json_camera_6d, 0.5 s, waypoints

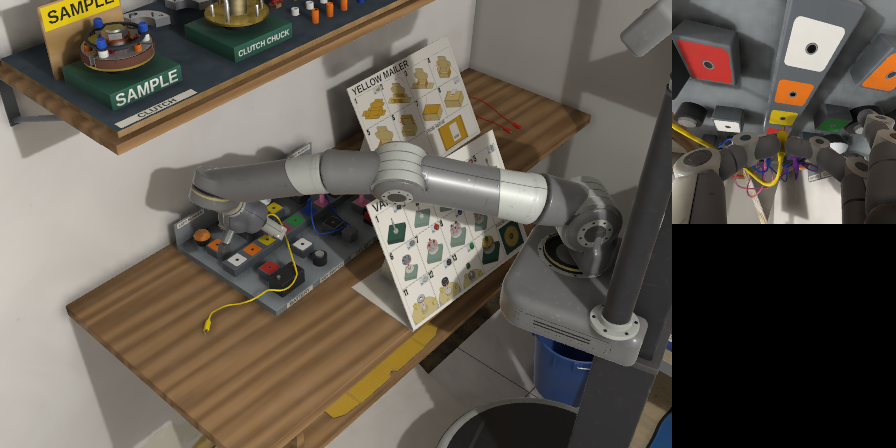R -170 12 1870, 30 31 90, -85 -34 40, 4, tips 0 -16 159, 30 95 177, 0 11 161, -30 95 176. Base. Camera 2116, -1 -78 -63
{"arm": {"position": [-0.170, 0.012, 1.870], "rotation": [-0.427, 0.889, -0.165, -0.854, -0.337, 0.396], "gripper": 0.004, "thumb": [0.000, -0.016, 0.159], "index": [0.030, 0.095, 0.177], "middle": [0.000, 0.011, 0.161], "ring": [-0.030, 0.095, 0.176]}, "base": [0.000, 0.000, 0.000]}

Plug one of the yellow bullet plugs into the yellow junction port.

{"arm": {"position": [-0.170, 0.019, 1.875], "rotation": [-0.420, 0.887, -0.190, -0.860, -0.323, 0.396], "gripper": 0.000, "thumb": [0.000, 0.004, 0.145], "index": [0.030, 0.095, 0.177], "middle": [0.000, -0.019, 0.138], "ring": [-0.030, 0.095, 0.176]}, "base": [0.000, 0.000, 0.000]}
